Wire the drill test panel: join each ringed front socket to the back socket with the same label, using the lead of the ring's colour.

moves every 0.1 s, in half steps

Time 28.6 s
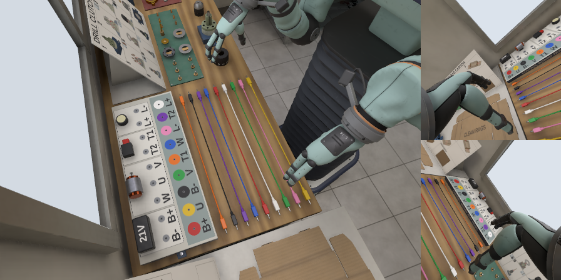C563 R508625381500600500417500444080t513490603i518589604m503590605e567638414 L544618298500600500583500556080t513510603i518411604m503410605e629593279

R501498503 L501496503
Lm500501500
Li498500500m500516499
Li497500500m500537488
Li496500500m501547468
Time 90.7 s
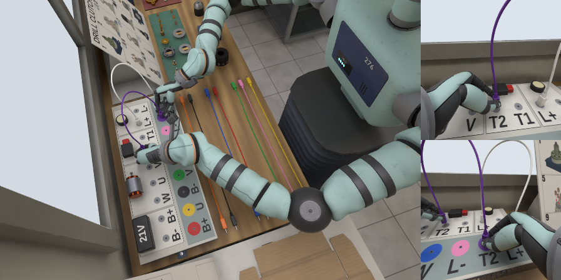C563 R457674364481572433403496524000t514532605i513549607m506538552e513637457 L447670331461572557584502554001t513470604i513451606m506462553e547636280

hold
L504500501t500483493i503518492
L504502501t502472486i506529484m500500501
L506506502t504466480i506535476
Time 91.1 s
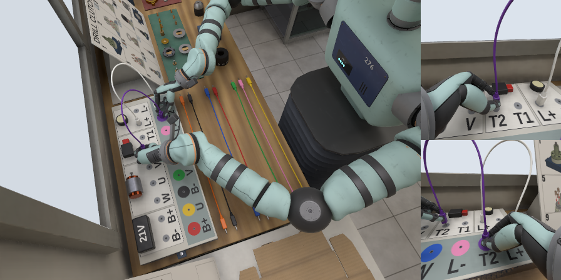C563 R457674364481572433403496524000t514532605i513550607m506538552e513637457 L447671332461572557584502554000t513469604i516452606m506462554e548636280

L506512502i504535476m499500500
L504520501m500500499
L504524501t507466480
L503528503
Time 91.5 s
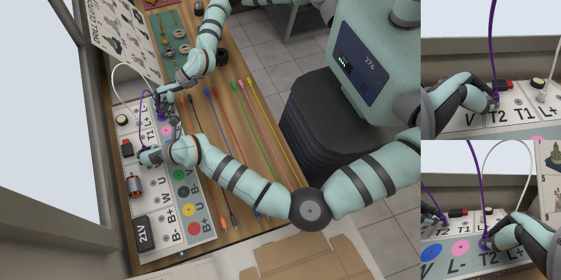C563 R457674364481572433403496524000t514532605i513550607m506538552e513637457 L448674332461572557584502555000t511468603i514451606m506462553e548638280

L501524504500500500500
L504510501
L503504503
L501498503
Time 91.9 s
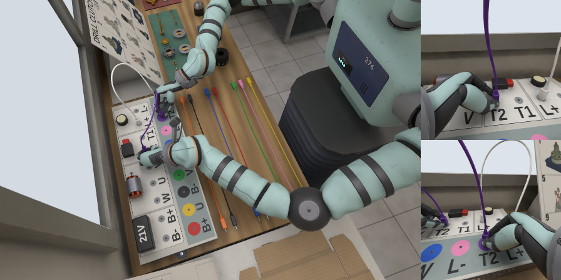C563 R457674364481572433403496524000t514532605i513550607m506538552e513637457 L447675332461572557584502555000t511468603i514451606m506462553e548639281

L502496501
L504496501
hold
hold
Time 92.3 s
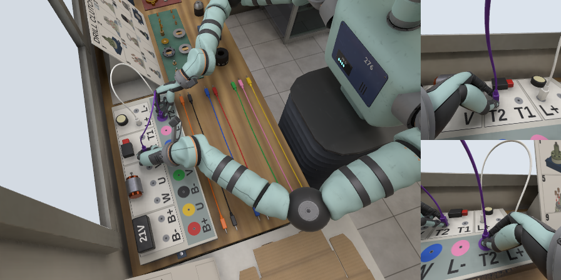C563 R457674364481572433403496524000t514532605i513550607m506538552e513637457 L447675332461572557584502555000t510468603i514451606m506462553e548639281

hold
hold
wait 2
Rt503533480i508463477m500500501 Lt504482493i503520491
Rt501518491i504478489m500500502 Lt501500500i500501500
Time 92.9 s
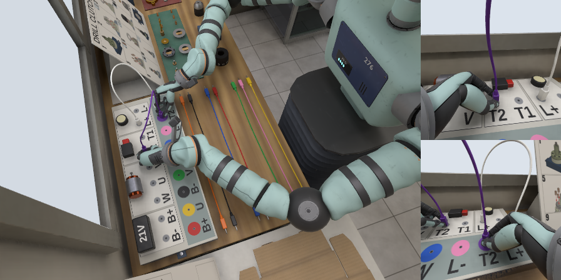C563 R457674364481572433403496524000t514532605i513550607m506538552e514637458 L447675332461572557584502555000t510468603i514451606m506462553e548639281

Rt499498498i501498497m500498506 Lt500501500i500499500
Rt498491500i499506499m499499509 Lt500501500i501499500
Rt499490500i499506499m499499508 L502498501t500502500i500499500
Rt499492501i499506500m499501506 Lt500503500i500499500
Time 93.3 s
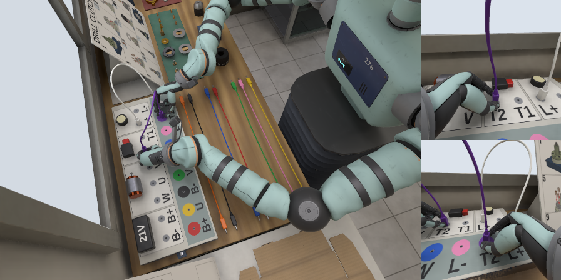C563 R457674364481572434403496524007t513525604i513554605m505536560e513637457 L448675332461572557584502555002t510470603i514447606m506462553e548639281

Rt500497501i500503500m500501504 Lt501507500i499495499m500501503
Ri500501500m500501504 Lt502506501m500500504
Rt500501500i500499500m500501503 Li499497499m500500505
Lt502502501i499500500m500500503
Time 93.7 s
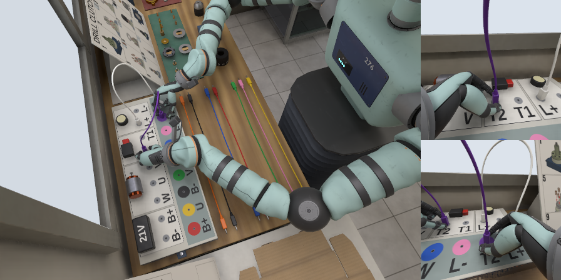C563 R458674363481572434403496524011t513522605i513557605m505536564e513637457 L448675332461572557584502555011t511476604i513443605m506463557e548639281

Li500501500
R499496502 Lm500500502
R500490506 L505492497
R502480513m500501500 L509480490e500488485
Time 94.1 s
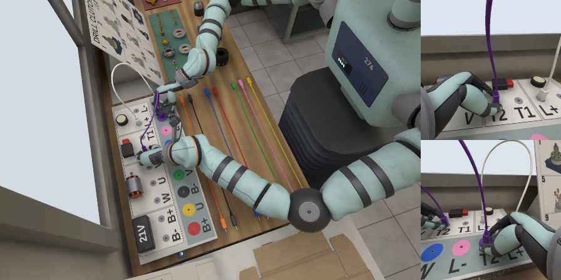C563 R458673364481572434403497524011t513523605i513556605m505536564e513637458 L448674331461572557584502555011t513477605i513444605m506463559e548639281

R508462521504498501500 L517464486496500499500m499500502e502476475
R516444528510498501500 L524446484491502495500
R524432524517496499500m500501499 L530434491483502493500
R531428514527492500500 L532430504476504488500m500500501
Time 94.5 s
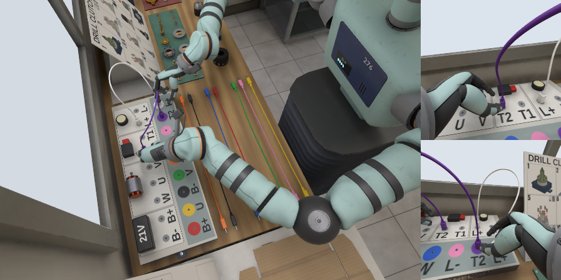C563 R461662370482579441402494521011t513523605i513556605m505537564e513628462 L453662329464579551584504554011t513477605i513444605m505463561e549631274

R533436508534490500500m500500499 L533436508473504485500m500500501
R531450508535490501500m500499499 L532448504473504487500m500500501
R529466509535490501500e486454485 L532464500476504488500
R528480511534490500500 L530476497480504490500
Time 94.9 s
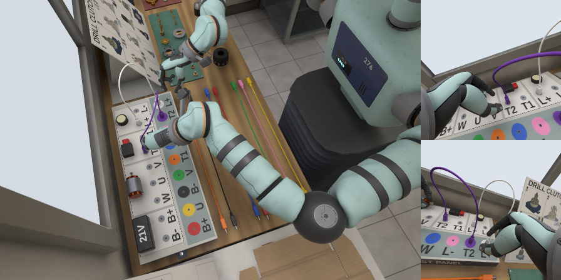C563 R468653372485591462401489511011t513523605i513556605m505537563e510617461 L460653329474590535586506550011t513477605i513444605m505463562e547621274

R528490511534490500500 L530484491482502490500
R528500511535490501500 L531492487484502491500
R525506508532492500500 L537500482480504490500e506480489
R519506506525494500500 L550506476475504488500e510478482
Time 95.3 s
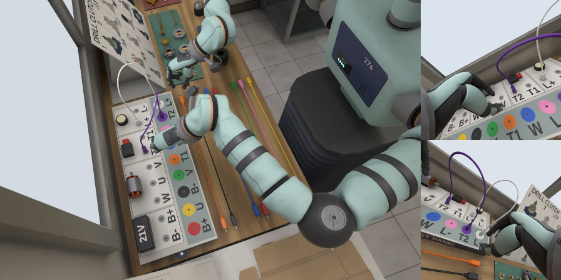C563 R473654376487598484401487502011t513523605i513556605m505537563e509612457 L468653325481596522588506547011t513477605i513444605m505463562e547616272

R517504507521494500500 L560510469473504487500e510480480
R517504507518496502500 L565514466469504484500
R515504505516496501500 L567514467467504483500
R513506504516496501500 L568514465467504483500
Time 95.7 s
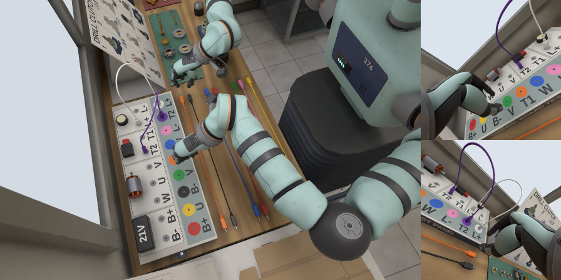C563 R476656377486599498401486496011t513523605i513556605m505537563e507611455 L482657317492600499590508543011t513477605i513444605m505463562e550612267

R513506506517496499500 L566514464468504481500
R513504506517496499500 L566514464468504481500
R515506507516496501500 L567514467469504484500
R517506507516496501500 L565514468469504484500
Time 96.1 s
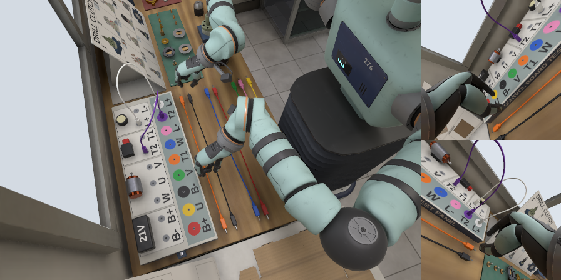C563 R478658379486598510401487491011t513523605i513556605m505537563e506611452 L497660309504597476592506538011t513477605i513444605m505463562e553607263

R520508509523494501500 L555514471473504485500
R524512510529492501500 L543510478480502490500
R526518510534492500500 L535510482484502491500
R525520512534492500500 L535512484484502491500
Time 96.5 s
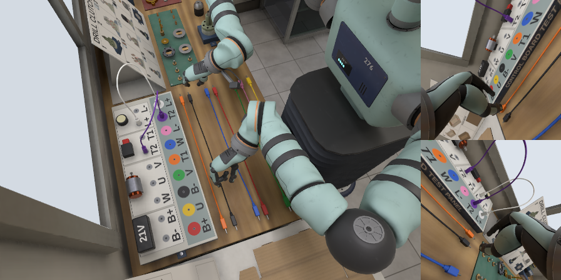C563 R483662382484594531402489482011t513523605i513556605m505537563e504610447 L506663303510591461594504535011t513477605i513444605m505463562e554605262

R527522513534490500500 L537514482482502490500
R529526513535490501500 L540516481482502492500
R527530513534492500500 L545522478480502491500
R525534512532492500500 L548530475476502488500
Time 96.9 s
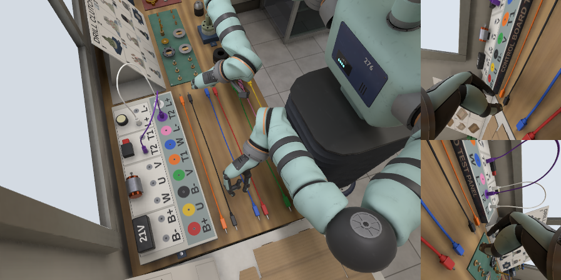C563 R489669386481583553404495473011t513523605i513556605m505537563e502610440 L516668298515583447595503532011t513477605i513444605m505463562e554603263

R524534512529492501500 L550534476477502486500
R522532511525494502500e493496456 L550534476476502488500
R517524507519496500500e494486458 L542528480480502490500
R513514506513496500500e499494470 L530518486488502492500
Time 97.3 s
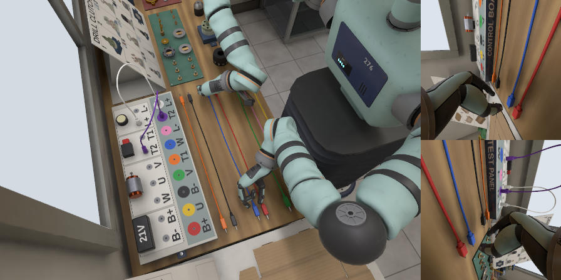C563 R492675389478572566405499468011t513523605i513556605m505537563e500609430 L525675292521572434595500530011t513477605i513444605m505463562e552604265

R510506503506498500500e499498485 L517508493493500496500
R504500501503500499500 L509502499496500499500
hold
hold
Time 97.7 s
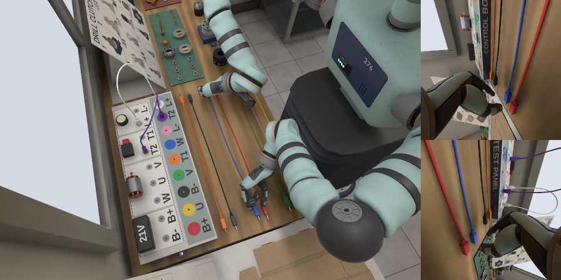C563 R493676389478571567405500468011t513523605i513556605m505537563e500608428 L526676291521571432595500530011t513477605i513444605m505463562e551604266

hold
L502496501
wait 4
L501498503
hold
L503498503
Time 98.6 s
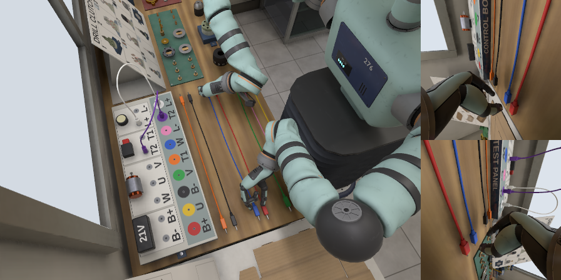C563 R493676389478571567405500468011t513523605i513556605m505537563e500608428 L526676292521571433595500530011t513477605i513444605m505463562e551605266

hold
hold
hold
R504504501 L500504500
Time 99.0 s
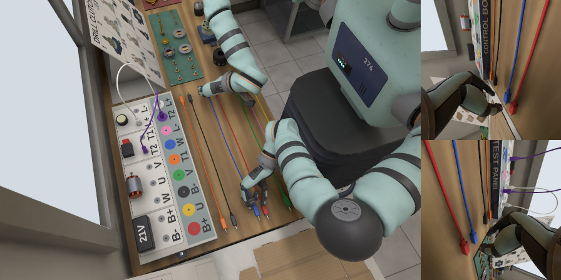C563 R493676389478571567405500468011t513523605i513556605m505537563e500608428 L526676292521571433595500530011t513477605i513444605m505463562e551604266

R504510501 L498510499
R503520499 L498518499500498500500
R503526499 L500526500
R502522501 L500524500
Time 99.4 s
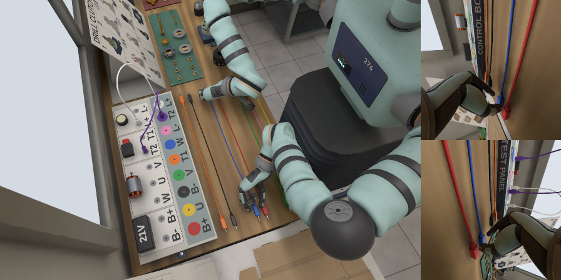C563 R493681389478571567405501468011t512523605i513556605m505537563e500612427 L526681292522571433595500531011t509477604i513444605m505463562e550608267

R502516501 L502516501e504526495
R502510501 L503510499t503500500
L503504499t501500500
R504500501 L504500501
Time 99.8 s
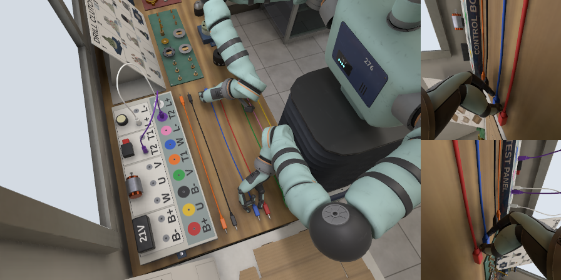C563 R493683389477571567405500468011t512523604i513556605m505537562e500614427 L526683291522571433595500531011t512477605i513444605m505463562e550612267

hold
hold
Li500501500
Rt501503500i501497500 Lt501497500i500504500
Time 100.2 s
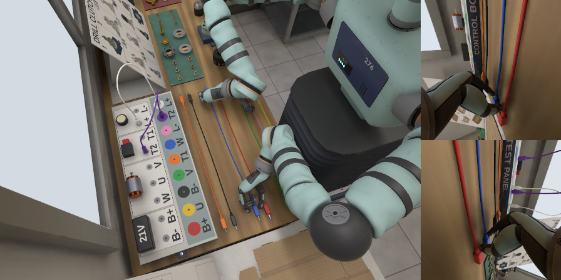C563 R493683389477571567405500468011t512523604i512556605m505537562e500614427 L526684292522571433595500531011t512477604i513444605m505463562e550612267

Rt501505500i501495500 Lt500495500i500506500
Li501506500
Rt501505500i501494500 Lt501495500i501508500
Rt500505500i501493500 Lt500495500i501509499
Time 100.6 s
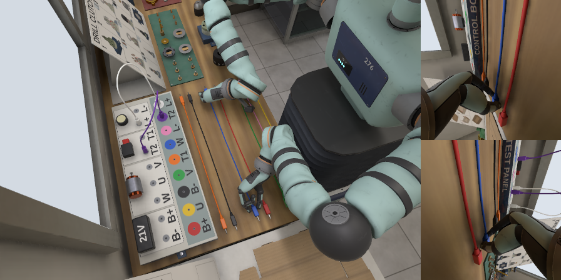C563 R493683389477571567405500468005t512528605i512554606m505537562e500614427 L525683292522571433595500531004t512472605i512447607m505463562e550612267

Rt500505500i501492499 L504500501t500495500i501510499
Rt500505500i501490499 Lt500495500i501511499
Rt500505500i501489499 Lt501497498i502509497
Rt501504498i502490497 Lt501491497i502514495m500500498
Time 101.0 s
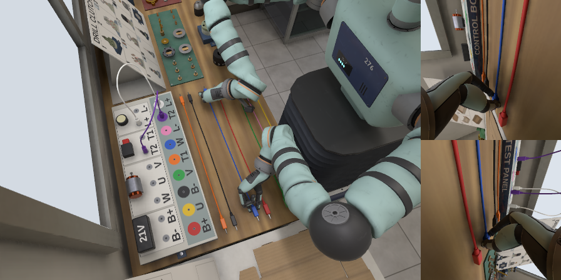C563 R493683389477571567405500468001t512531605i513552607m505537562e500614427 L525683292522571433595500531001t512470605i513449607m505463562e550612267

Rt501509496i502485495m500500498 Lt502486495i503518493m500500497
Rt502514494i503482492m500500497 Lt502486495
Ri503482493 Lt501486495m500500497
Rt501514495i503481493m500500497 Li503518493
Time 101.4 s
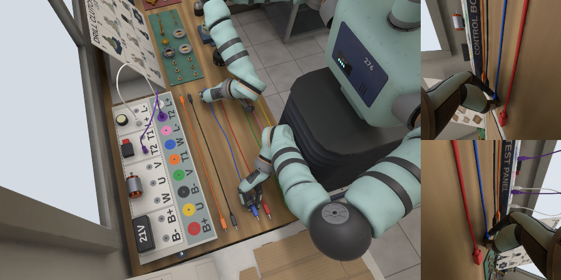C563 R493683389477571567405500468000t513532604i513551606m505537560e500614427 L525683292522571433595500531000t513469604i513450607m505463558e550612267

L506500502m500500497
Rm500500497
R504496501 L508496502502500501500
R504490501496502499500 L506490502506498502500t502486495m500500498
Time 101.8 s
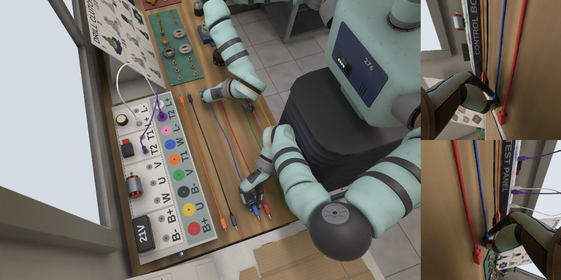C563 R493683389478571567405500468000t512532604i513550606m505537557e500614427 L526683292521571433595500531000t512470605i513451606m505463556e550611267

R498474499484504497500t502514495m500500498 L499472497513496506500t502488496i503515495m500500498
R493458496474504496500t501510497i502487496m500500498 L493458496521494513500t501492498i502511497m500500498
R489456494468506496500t501506498i502490497m500500498 L487456494528492517500t501493498i502509497
R484460491466506495500t501507498m500501498 L483460493530492518500
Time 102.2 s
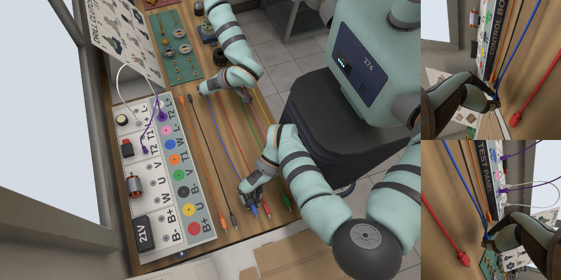C563 R491676387482584551404497472001t512530605i513550606m505537555e501611436 L523676291517584448593504536001t512471605i514451606m505463554e557607259

R481460488466506495500t501508498 L482462492530492518500i501509497
R479460487466506495500i501491497 L478460491530492518500t501491497
R478456485466506495500 L475454492529492520500
R476452482466506495500t502509497m500499501 L475452492527492519500
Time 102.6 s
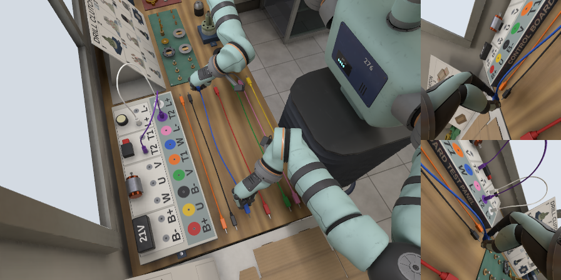C563 R485667383488595528403494478001t512530605i513550606m505538554e504608447 L517667290506595470590508543001t512470605i513451606m505463554e567604250

R477448480466506495500 L473450493528494517500
R476446478466506495500 L470448495528494517500
R476444476466506495500 L466444494529492520500
R477440474466506495500t501510497 L464440495530492518500
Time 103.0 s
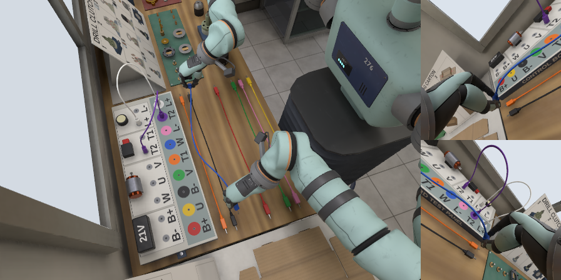C563 R480655377493600503401493484001t513530605i513550606m505537555e507604454 L509655289494599492586509550001t512470605i513451606m505463554e576601245

R479432472466508495500t501509497 L461432498530492518500
R481424469466508495500 L458424501529492520500t502491497m500500501
R483418467466506495500 L455418503529492520500t502489497i501511497m501500500
R487416467468506496500i502490497 L453412502528492517500t502488496i502512496m500500499
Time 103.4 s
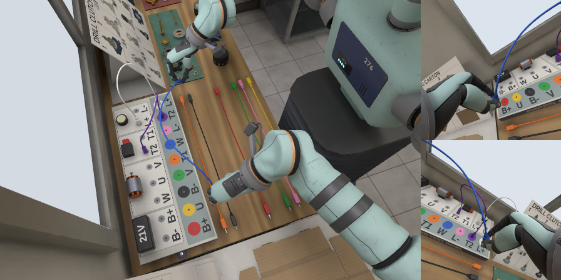C563 R475638369496597477401494491001t513530605i513550606m505537555e508600456 L499639290480597514581508558001t513470605i513450607m506463554e580597244

R488416465467506498500t501511497i502489497m500500499 L448412505528492517500t502487496i502514495
R485418460467506498500t501510497i501490497 L446416506530492518500t502486495i503516494
R482430450466506495500t501511497i501489497 L435430507529492520500t502484494i503516494
R478444443466506495500t501512496i502487496m500501499 L422446507527492519500t502485495
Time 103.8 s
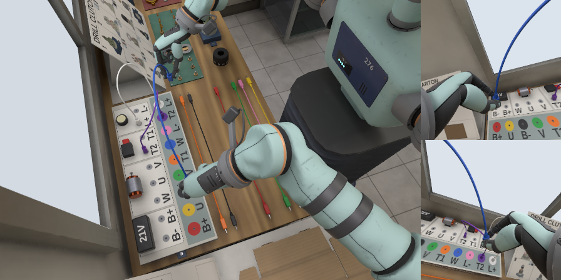C563 R472622358498589454400496497000t513531605i513550607m505537554e508597453 L484621292466588533577505564000t513470605i514451606m505463553e577595246

R478468438470504497500t501513495i502486495 L411472510526494517500
R478492438473504498500t502515495i503485495 L406496512524494516500
R478524436475504498500t502516494i503483494 L412526512520494515500
R479552439476504497500t502515494i503484494 L427552511517494514500
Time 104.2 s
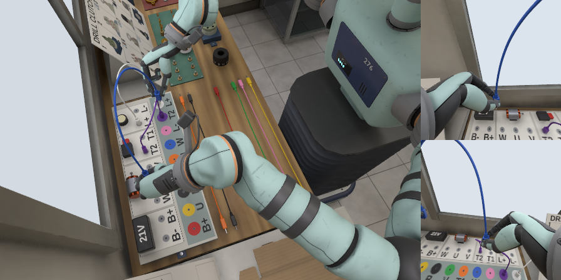C563 R466623343498578437400499501000t513531605i514550607m505538553e504602444 L464623294456577546574501568000t513470605i515451606m505463553e565601252

R487576460482504498500 L458574506513496511500
R499590485489502501500 L486590504508498507500e492554504
R505594497494502500500t502513496i501486495 L499596504505498506500t502487496i501514495m500499499
R505594504496502501500t501509497i501489496 L504594501503498503500t502491497i500510497
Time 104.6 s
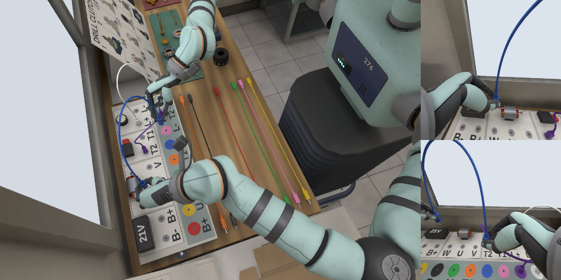C563 R465643339498573431400500503001t513530605i513550606m505538553e503616442 L459643295452572550572500569001t513470605i514451606m505462553e563613253

R503594503496500501500t501507498i501490497 L504592501503498503500t502492498i500508498m500500501
R502588501496500499500m500499501 L502588501i501509497
R502572501 L502572501502500501500
R502554501 L504552501m500500501
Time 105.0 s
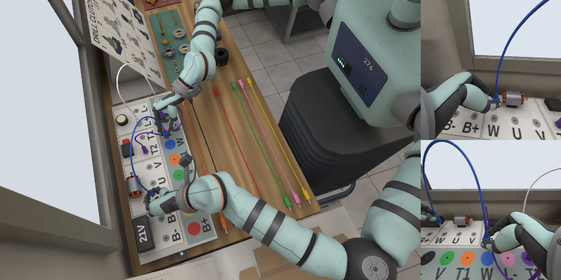C563 R465661339498571430400501503001t513530605i514549606m505537554e505629442 L459661295451571551572499569001t514471605i513451606m505462554e564625254

R504534501e505520497 L504534501
R503518503e503510499 L504520501
R501506503e501504498 L504508501
Re499502497
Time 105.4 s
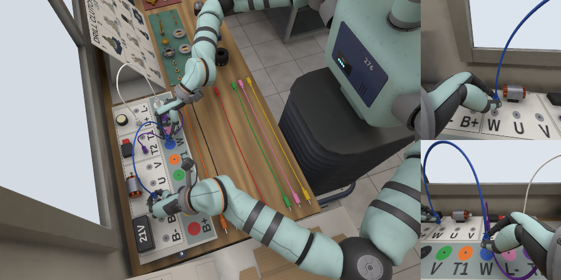C563 R465665339498571430400500503001t513530605i514549606m505537554e506632442 L460665295451571551572500569001t514471605i513451606m505462554e564628255

Le495494503
hold
hold
Lt500491497i501508498
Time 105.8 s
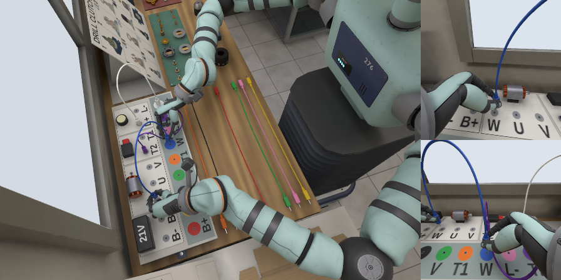C563 R465665339498571430400500503001t513530605i514549606m505537554e506632442 L460665295451571551572500569001t514471605i513451606m505462554e564628255

hold
hold
hold
hold
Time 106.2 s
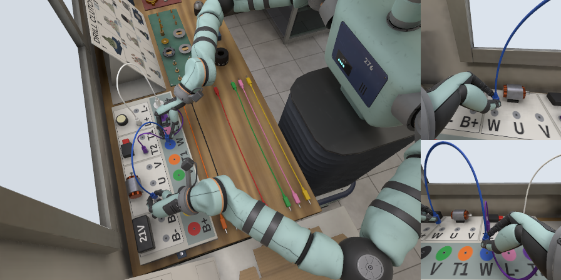C563 R465665339498571430400500503001t513530605i514549606m505537554e506632442 L460665295451571551572500569001t514470605i513450607m505462554e564628255

Li502510497
hold
R502500501 L502498501497500501500
R502504501 L502502501494500506500
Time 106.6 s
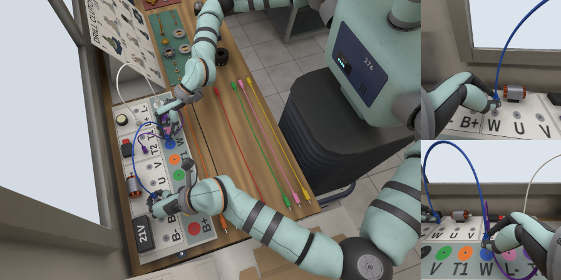C563 R465665339498571430400500503001t513530605i514549606m505537554e506632442 L459665295450571550572501570001t514470605i514450607m505462554e564628255

R504508501502500501500 L504508501491500508500
R504512501504500499500 L503514503489500507500
R504514501 L503514503492500506500
R502514501 L502512501
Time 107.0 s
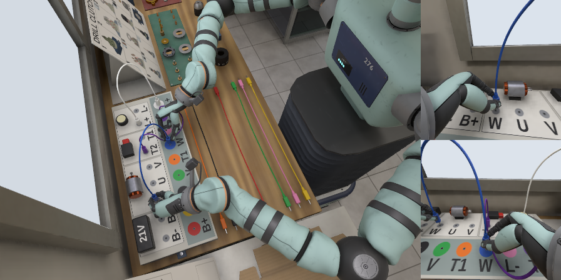C563 R465669339498573431400501503001t513530605i514549606m505537554e506634442 L460669295447572546572509569001t514470605i514450607m505462554e565632255

R502510501 L502508501
R502504501 L502504501
R502502501t500509498 L502502501
Rt500511497i501488496 Lt500490497i501511497
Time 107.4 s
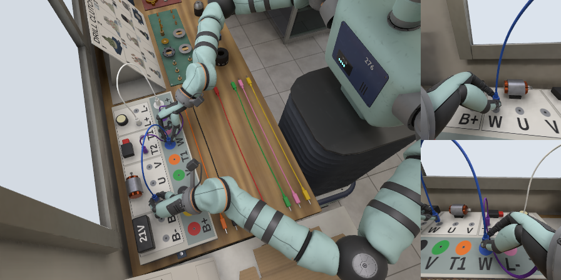C563 R465670339498572431400500503001t513530605i514549606m505537554e506635441 L460670295447571546572509569001t514470605i514450607m505462554e565633256

Rt501512496i502487495m500501499 Lt499489496i501512496m500500499
Rt501514496i502485495 Lt500488496i502514496
R502500501t501515495i502484494 Lt500487495i502515494
Rt501516494i502483493 Lt501485495i503516494m500500499
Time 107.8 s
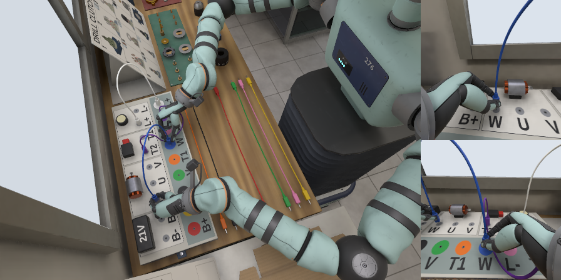C563 R465670339498572431400500503001t513530605i513549606m505538553e506635441 L460670295447571546572509569001t514470605i513451606m505462553e565633256

Lt500485495i503517494
Li503516494
Rt501517494
L502500501
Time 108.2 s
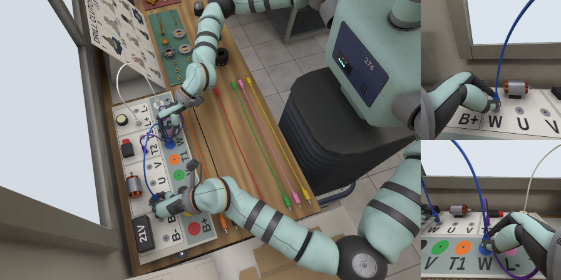C563 R465670339498572431400500503001t513530605i513548606m505538553e506635441 L460670295447571546572509569001t514470605i514451607m505462553e565633256

Rt502526489i505475488 Lt502476489i504525488m500500501
R504502499t505536480i508465478 L502502501t504465480i507535479
R504504499t505538478i508463476 L503506503t504463477i507537476
R503510499 L503514503t504464478i508537476m500500499
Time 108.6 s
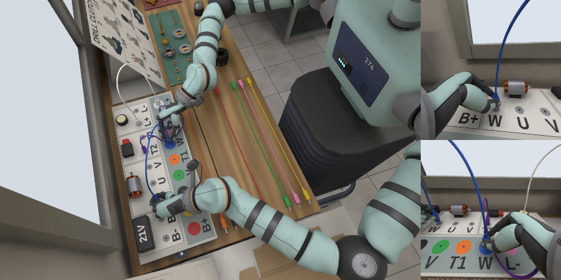C563 R465671339498572431400500503000t512531605i514548606m505538553e507635441 L460671295447571546572509569000t514468604i513451606m505462554e565633256

R503518499i508463475 L501520503
R504520499 L501522503
R504526499 L501528503
R503530499 L501532503
